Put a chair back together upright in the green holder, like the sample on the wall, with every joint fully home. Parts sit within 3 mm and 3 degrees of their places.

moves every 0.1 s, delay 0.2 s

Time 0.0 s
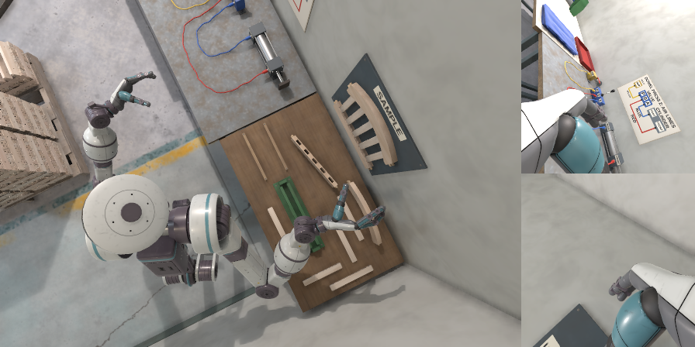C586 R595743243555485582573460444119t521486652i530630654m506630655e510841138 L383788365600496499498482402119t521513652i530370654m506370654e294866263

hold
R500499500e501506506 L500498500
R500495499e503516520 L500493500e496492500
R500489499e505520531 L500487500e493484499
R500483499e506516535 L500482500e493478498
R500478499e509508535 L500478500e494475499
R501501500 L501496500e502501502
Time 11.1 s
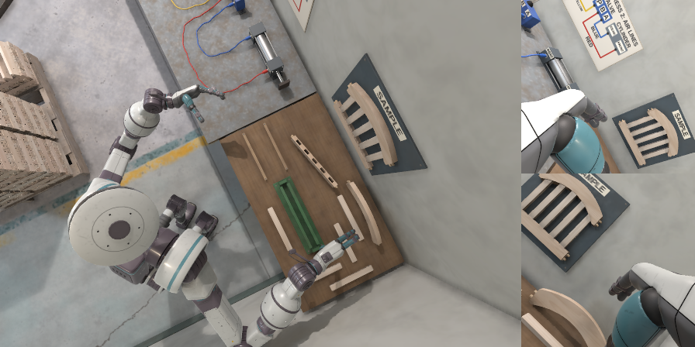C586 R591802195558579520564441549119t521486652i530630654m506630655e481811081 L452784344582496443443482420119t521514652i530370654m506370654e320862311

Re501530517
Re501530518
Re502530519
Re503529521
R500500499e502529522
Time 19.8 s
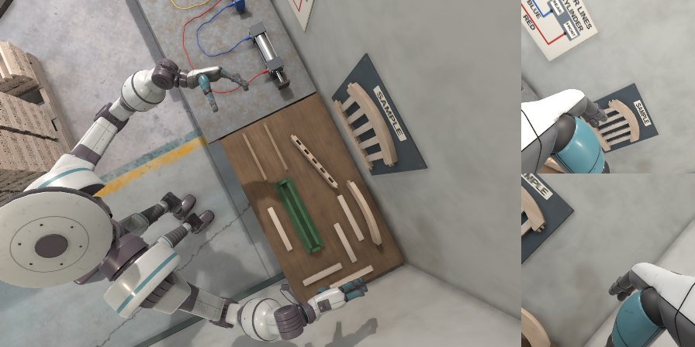C586 R579757163561579507573440533119t521486652i530630654m506630654e460814116 L477738339567496425426482435119t521514652i530370654m506370654e333808338

hold
hold
hold
R500500500 L500500500i499500500m500506500
Li496500500m500535495
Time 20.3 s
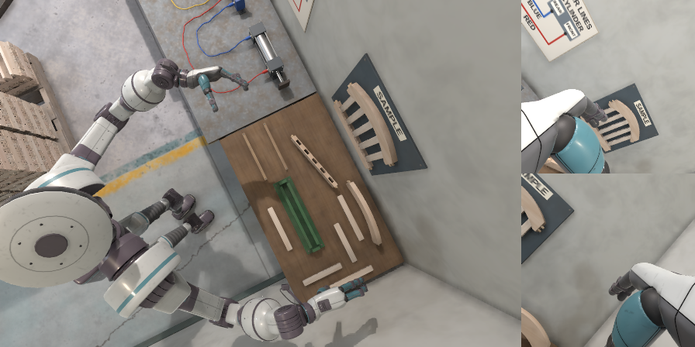C586 R579756163561579507573440533119t521486652i530630654m506630654e460814116 L477738339567496426426482435119t521514652i530370654m506370654e333808338

Li494500499m501565470
Li493500499m502564449
Lm503539446
hold
hold
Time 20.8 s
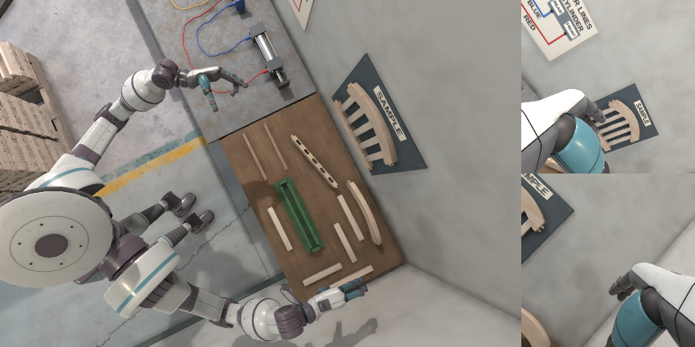C586 R579756163561579507573440533119t521486652i530630654m506630654e460814116 L477738339567496426426482435092t521514652i524371653m507432627e333808338

Lm500501496
hold
hold
Rm500499500
Ri497500500m500482500
Ri494500500m501443481
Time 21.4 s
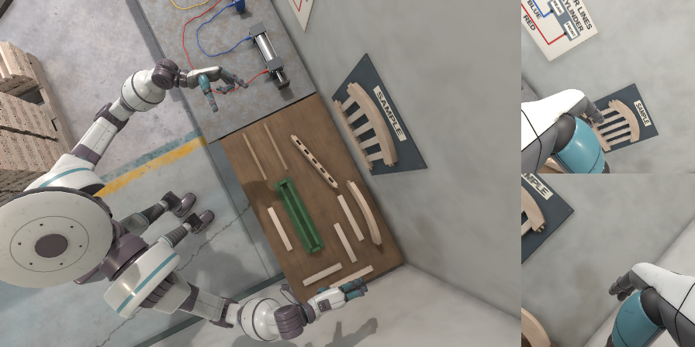C586 R579756163561579507573440533119t521486652i530630654m506630654e460814116 L477738339567496426426482435086t521514652i522370653m508446593e333808338

Ri493500499m502433457
Ri494500499m502447442
Rm502477457
Ri499500500
Rm500499494
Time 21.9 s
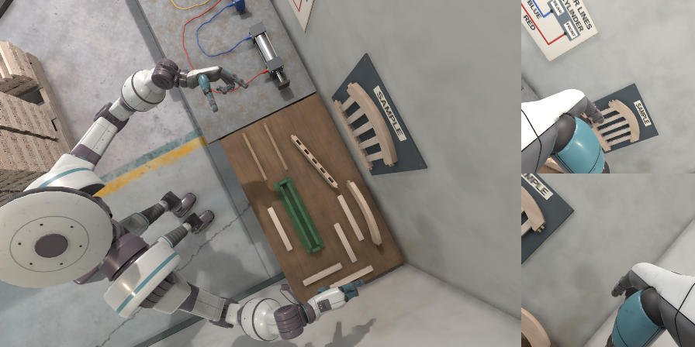C586 R579756163561579507573440533086t521486652i522629653m508557605e460814116 L477738339567496426426482435086t521514652i522370653m508446593e333808338

Rm500500498
hold
R501501501500500501500t500502501i500491502 L502501499501500501500t500498501i500509502
R505506503501499504500t500505501i500488502 L510504495504501502500t500495501i500513502
R510513505503498508500t500508501i500486501 L521509490507501504500t500492501i500514501
R517527508504497513500t500511501i500489500 L532518484510501507500t500489501i500512500
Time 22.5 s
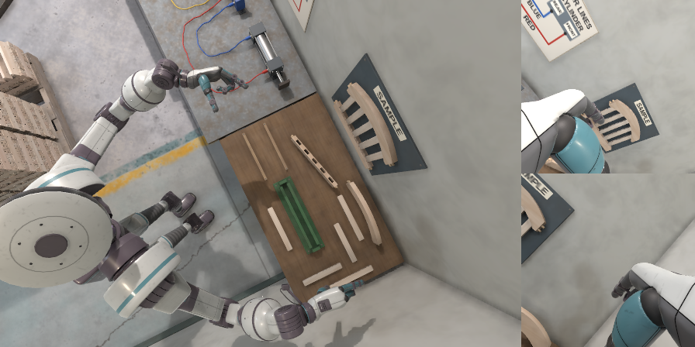C586 R579757163560580507574441533082t522487652i522625654m508554593e460814116 L478739339567497425426482435082t522513652i522375654m508446593e333808338

R522540511505496515500t500512501i500490500 L538526481512502508500t500488501i500510500
R523547513505495516500i500490499 L541530480513502508500i500511498
R522548513505496515500t500505499i500489493 L541532480513501508500t500495499i500511493
R522548513505496515500t499506499i501489487 L540532479512501508500t499494499i501511487
R522549512505496515500t499509499i502490483 L539533479512501508500t500491499i503509483
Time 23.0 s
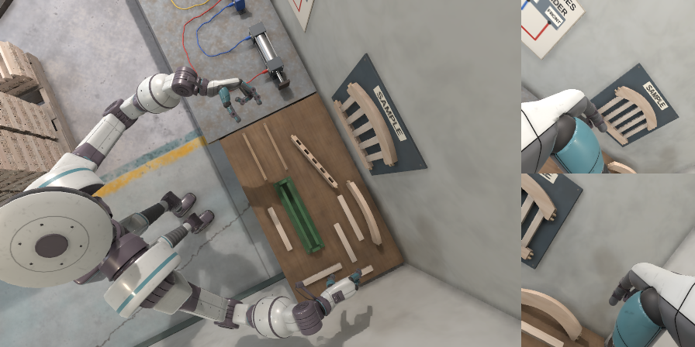C586 R588775169538591517584458534058t522502654i522606654m508554593e466811116 L496751330563520425426486434057t522498654i522396653m508446593e345805341

R522549512505496514500t500509498i503491487e513499511 L540532479512501508500t500491498i503509488
R522549512505497513500t501509493i502496493e514500514 L541533479512501508500t501491493i502505494
R522550513505497513500t503511485i501496498e515499514 L541534479512501507500t502489485i501504499
R521550512505497513500t502511482e517497514 L540534480512501507500t502489482i500504500
R520551512504497513500t501510486e518497516 L539533480511500507500t501490487
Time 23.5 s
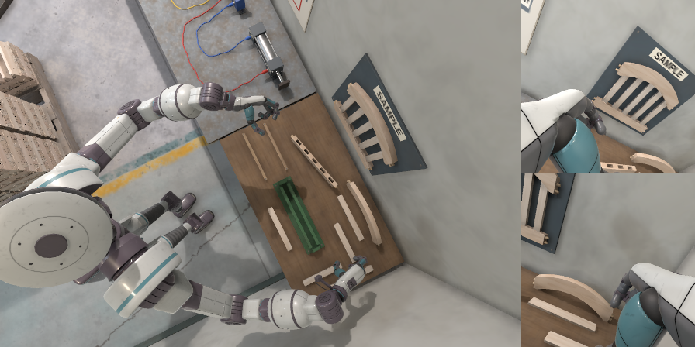C586 R598801176512596527590478537037t522515650i525591635m508554593e473810120 L516770319556544430426490434037t522485650i525410635m508446593e363802340

R520551512504497513500t499500501i500497500m500500499 L539533479511500507500t500493495i500501500
R519551511504497512500t500503503i501494498m500500497 L540534479512501507500t500499502i501504499m500500499
R517549509504497510500t501500498i500501500m501500500 L540535479512501507500t500503500i500500499m500501500
R513543506503498506500t501503495i500502501m500500501 L540535479511500507500t501500498m500500501
R508533504501500503500 L539535479511500507500t500498497i499498500m500500501e539491483
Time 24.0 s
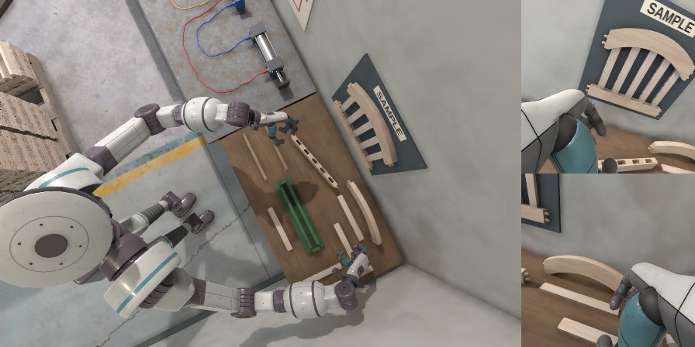C586 R607828182487593534591497541025t524524639i526585634m508554591e483807128 L537789308548564439425494434023t524474636i526415635m508446593e383800334

R503518502500500501500t500500499i500499500 L539534479511501507500e539488482
Rt500501500i499500500 L538535480511501506500i500501500m500500499e539488479
Rt500501500 L538537480511500506500t501495499i501505499m500500497e539489475
Ri500501500 L537539479511500506500t500499500i500500501m500500499e539489472
R500501500 L536540479511500506500t500498500i500501500e539481477
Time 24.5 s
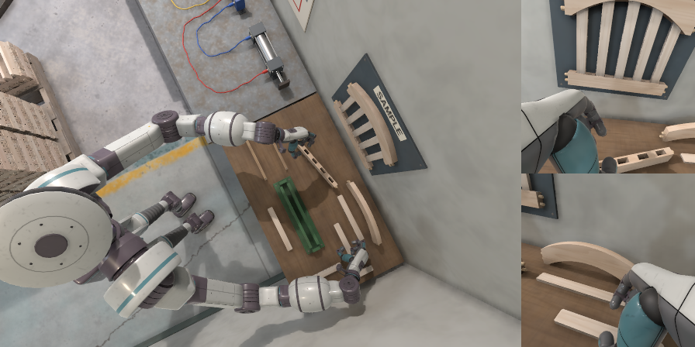C586 R610840183482592536590501543024t524527634i525588635m508554593e487807133 L557808298538579452424497435022t524472633i525414635m508446593e403794324

L532540482510500506500t500500501i500497501e536471486
L523537489508500504500m500500501e528471494
L514530495505500502500e518478498
L505517499e509489500
L501505500
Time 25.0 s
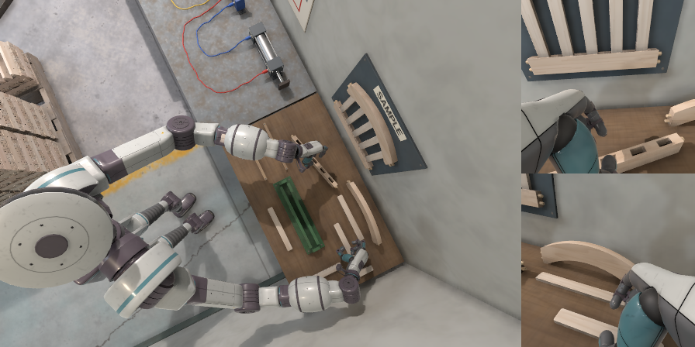C586 R610840183482592536590501543023t524528634i525588635m508554593e487807133 L572829289528590466423500436020t524470634i526414635m508446593e422783315

L499500500500499500500
hold
hold
L501509500500501500500e502496501
L502517500e504492502
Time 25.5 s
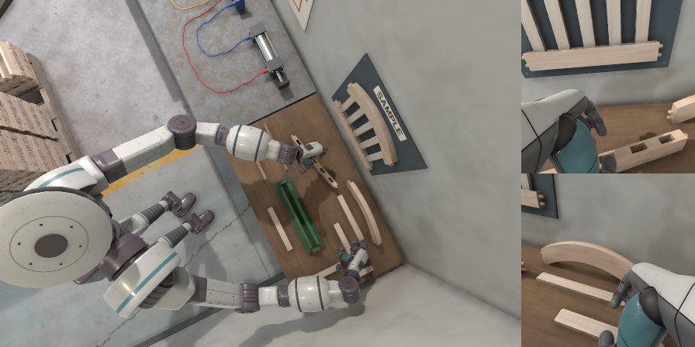C586 R609840183482592536590501543023t524528634i525588635m508554593e487807133 L573831289529590467424501436020t524470634i526413635m508446593e424780315

L502520500e505490502
L501518499e504491502
L500516500e503494501
L499513500e502496500
L499508500
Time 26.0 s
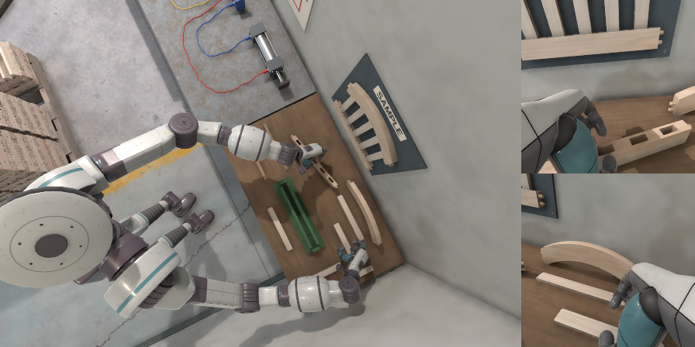C586 R610840183482592536590501543023t524528634i525588635m508554593e487807133 L574840289528590467423501436020t524470634i526413635m508446593e426777315

L500502501
hold
R500500500 L500501500
Lt500498500i500502500
L500502500t500495500i500505500
Li500505500
Li500505500
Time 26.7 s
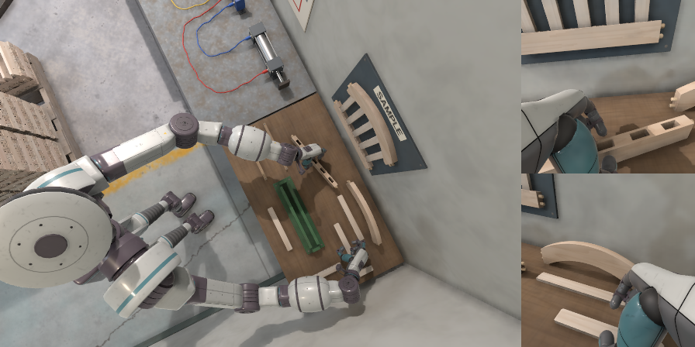C586 R609840183482592536590501543023t524528634i525588635m508554593e487807133 L574842289528590467423501436020t524470634i526414635m508446593e426776315

Li501505500
Lt500499500i501505500
Lt500498500i501505500
Lt499497500i500505500
Lt500497500i500501500
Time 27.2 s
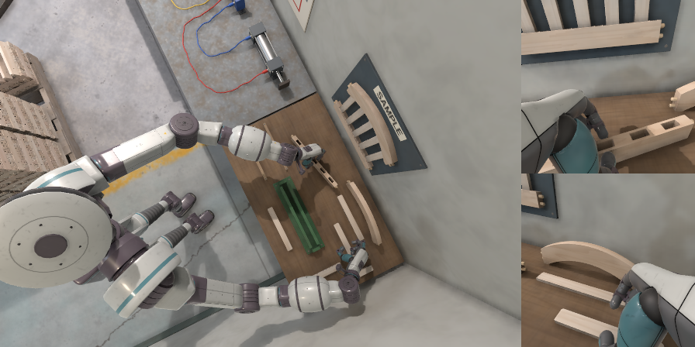C586 R609840183482592536590501543023t524528634i525588635m508554593e487807133 L574842289528590467423501436010t524465634i526422635m508446592e426776315

Lt500499499i500502499
Lt501495497i501507497m500500497
Lt501490495i502511494m500500496
Lt501489495i502512494
Lt501488495i502512494m500500496
Lm500500496
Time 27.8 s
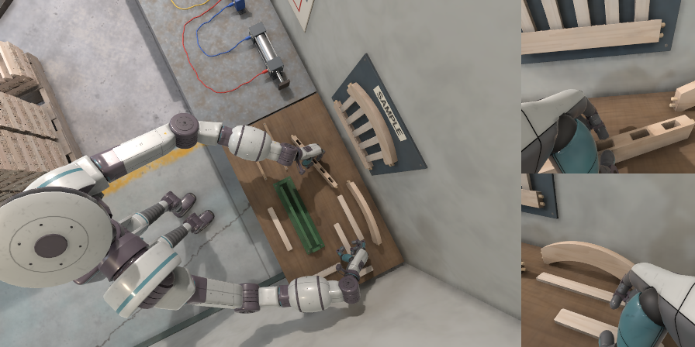C586 R610840183482592536590501543023t524528634i525588635m508554593e487807133 L574843289528590467423501436007t525462633i527425635m508446589e426776315

Lm500500496
L500500500t501490496i502511495m500500496
L500495500t501491497i502510496m500500496
L500489499t500495498i501506498m500500496
L499479496500501500500i501507497m500500496
L497473490500502500500t500493497i501508496m500499497
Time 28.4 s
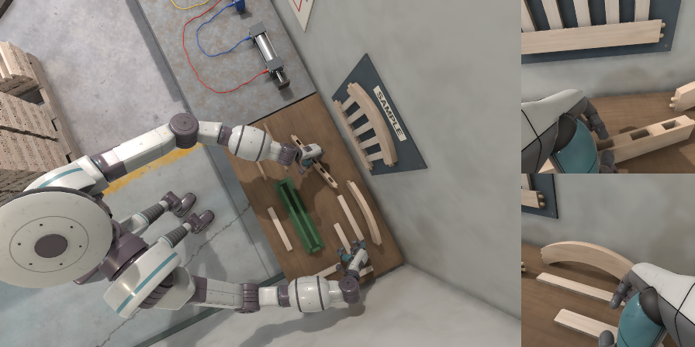C586 R610840183482592536590501543023t524528634i525588635m508554593e487807133 L574842289528590467423501436006t525462633i527425635m509446583e426776315

L493471475500503500500t501494498i501507497e499490509
L488474461500504501500t501493497i501508496m500499499e499493507
L486480451500504501500t502492497i502509496e500497502
L485485448499505500500t501490496i502510495e501501498
L485488446499505500500t501489496i502511495e503502495
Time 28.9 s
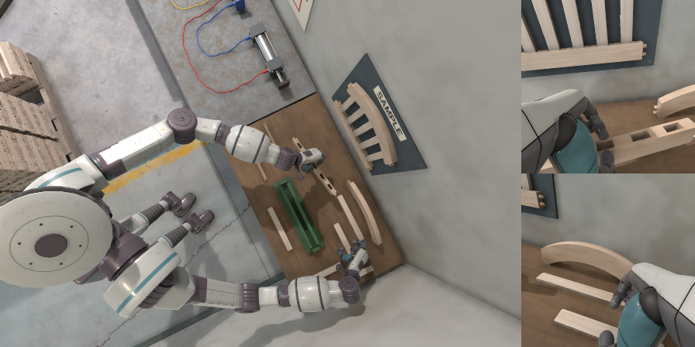C586 R610840184482592536590501543023t524528634i525588635m508554593e487807133 L571830279527590466421501439007t524462633i527425635m509445578e425772319

L484491446500505501500t501488495i502512494e504503492
L484494445500505501500e506504489
L484494446500505500500e507504488
L484496445500505500500e507505486
L484498446500505501500e508505484
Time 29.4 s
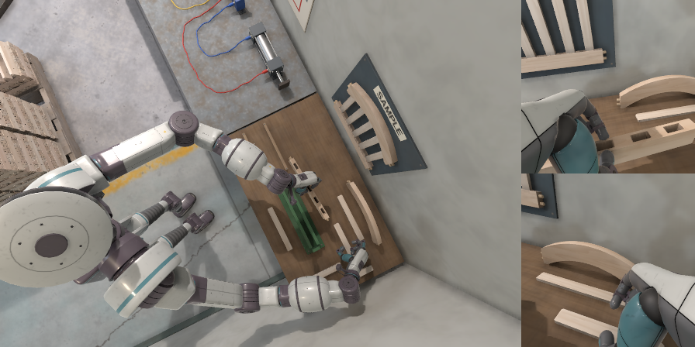C586 R610840184482592536590501543023t524528634i525588635m508554593e487807133 L562824251524590464416501446007t524462633i527425636m509444578e427774316

L486500452499504501500e508505483
L488504459499503501500e506506484
L492510472500503500500
L495513483
L498513494
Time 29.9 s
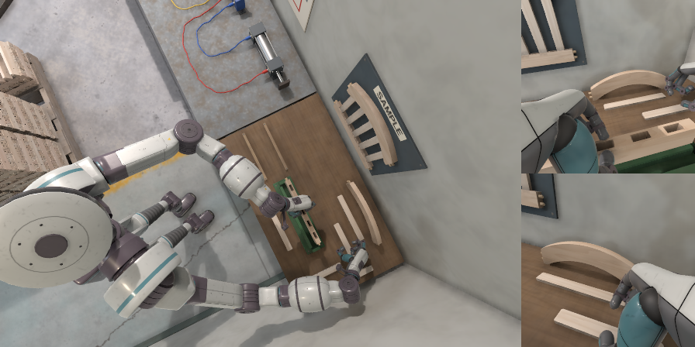C586 R610840183482592536590501543023t524528634i525588635m508554593e487807133 L554824225521590462412500452007t524462633i527425636m509444578e430777308

L499509499
L500506501
L500503500
L500501500
hold
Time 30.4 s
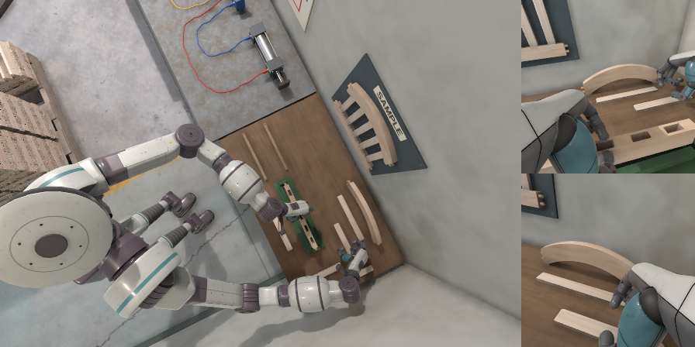C586 R610840183482592536590501543023t524528634i525588635m508554593e487807133 L553830221521590462411501454007t524462633i527425636m509444578e430780305

hold
R500508500 L500504500500499499500
R501516501 L500508499501498498500
R501521501 L500510499
R502520501 L501508500501499499500e500502498
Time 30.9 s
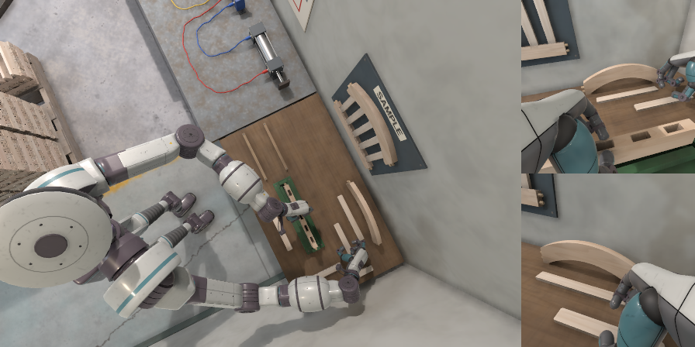C586 R610842183482592536590501543023t524528634i525588635m508554593e486807134 L553831221522590462412502453007t524462633i527425636m509444578e430781305

R501518500 L500509501e500501499
R500514500 L500509500t503488496e499503499
L499509500e499504498
R499502501 L499509499
L500505500
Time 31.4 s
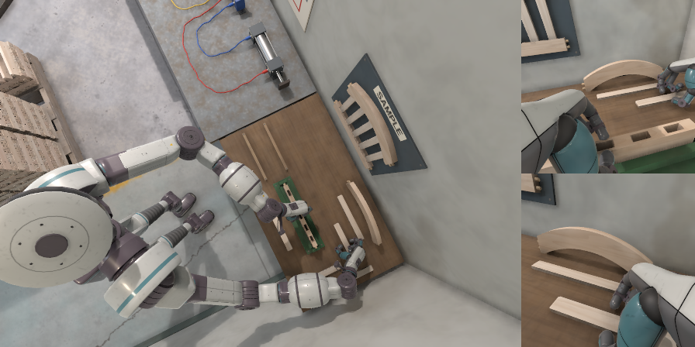C586 R610851184482592536590501543023t524528634i525588635m508554593e486809136 L553836221524590463412503452007t524462633i527425636m509444578e429783303

hold
hold
R500500499t500502500i500498500 L500503500t502491497i502510495
Rt500505500i501495500 L500505500t501497499i501503498
R500501500500499500500 Lt500501500i500499500
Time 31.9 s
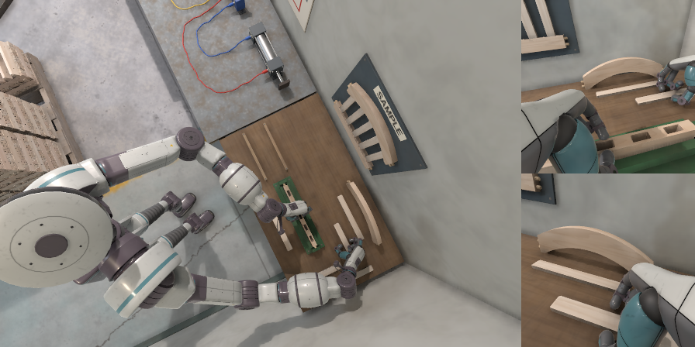C586 R610851184482592536590501543023t524528634i525588635m508554593e486809136 L553838221524590464412503452007t524462633i527425636m509444578e429784303

Ri501495500
R501500500t500502500i500495500 Lt500501500i500499500
Ri500495500 Lt500501500i500499500
Rt500502500i500495500 Lt500504500i499497500
Rt500503500i501495500 Lt500508501i498491499m500501504
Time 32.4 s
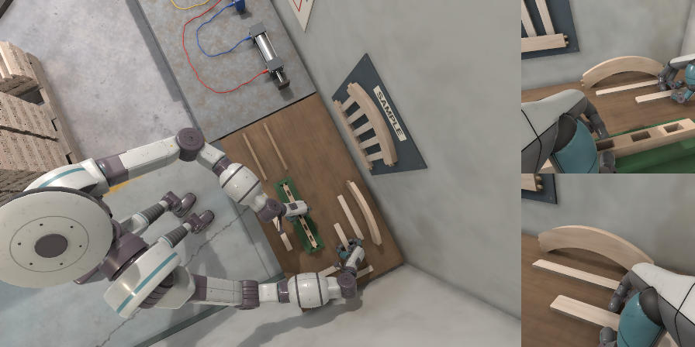C586 R610851184482592535590501544014t524533634i526581635m508554593e486809136 L553839221524590463412503452009t524464633i527423636m509444578e428785302

Rt500504500i501495500 Lt500510501i498489499m500501507
Rt500500499i500499499 L500499500t500507500i499491499m500499509
Rt500502498i500497498m500500498 L500491500t500502499m500500508
Rm500500496 L500481501m500500507
Rt500504499i501496499 L500475505m500501505e503487510
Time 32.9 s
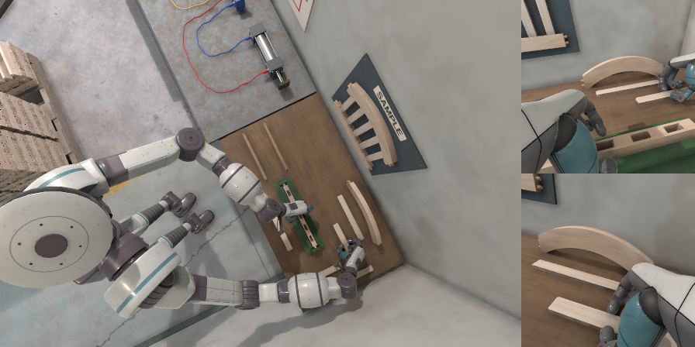C586 R610851184482592535590501544011t525534634i526577635m508554593e486809136 L553839221524590463413503452025t524474634i525412635m509445586e428785302

Rt500504499i501495499m500500496 L500474510e502485514
Rt500505498i501494498m500500496 L500474523499501501500m500500502e498484520
R500500500t500506498m500500496 L500475535e493483527
R499495501i501493497m500500496 L501476544499501501500t500499500
R499490501500500499500m500500496 L501478547
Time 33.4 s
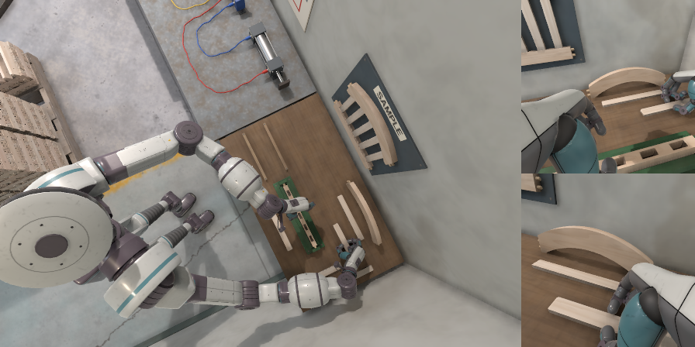C586 R610851184482592536590501544010t525535634i526577636m508555587e486809136 L553826227523590463412503452024t524473633i525411635m509446593e429779308

R497483503499498497500m500500496 L500480548499502500500e486484530
R492481507498495494500m500500496 L500481549e486482530
R487482513496492490500 L500483549500501501500
R483485519496490487500t500507497m500501498 L500484549499501501500
R482484522496489486500 L501483550499502501500
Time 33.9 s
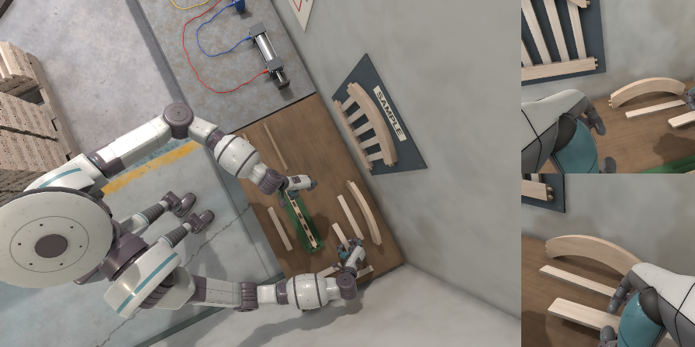C586 R608844186486594533588496548010t524535634i526577636m508555581e485809134 L554815252522590462411502454024t524472633i525411635m509445593e422770324

R481484523495489485500t501508497i501492497 L501484551e486483523
R480484524495489485500t501506497i501493497m500501499 L501483550e486482521
R478484525496488486500t501508497i501492497 L500484548499501500500e486485519
R478482525496488486500t501509496i502491496 L500484547e487486517
R477483525495489485500t501510496i502490495 L500486544
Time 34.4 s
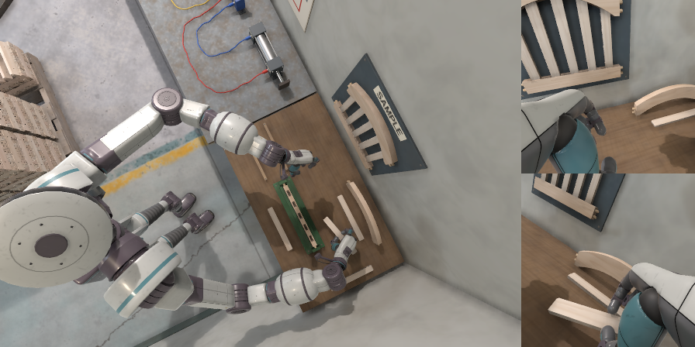C586 R599836197507597523573480565011t524535634i526577636m508556579e476814130 L554806278520590461410501456024t524472633i525411635m509445593e415762336

R477482526495489485500t501512495i502489494e487507496 L500487534500501500500
R476482526496488486500t501508497i501492496e488506497 L500491525
R476482525496488486500t501509496 L501495513
R476482525495488485500t501510495i502490495 L501497504
R475482525495488485500t501512495i502489495
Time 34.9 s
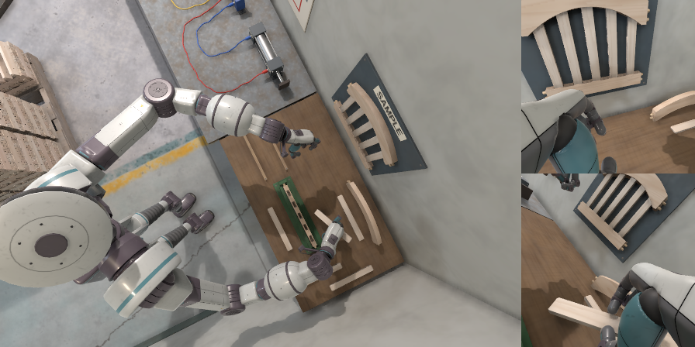C586 R588826211529594517551470581011t525535634i526577636m508556578e469817128 L554800297519589460410500457024t524472633i525411635m509445593e410757343

R474482524496488486500t501510496i502490495
R474481523496489486500t501512495i502489494
R473483523495489485500t501513495i502488494e493500493
R473484522495488485500t501512495e493499493
R473484521496488485500t501510495i502490495e495497491
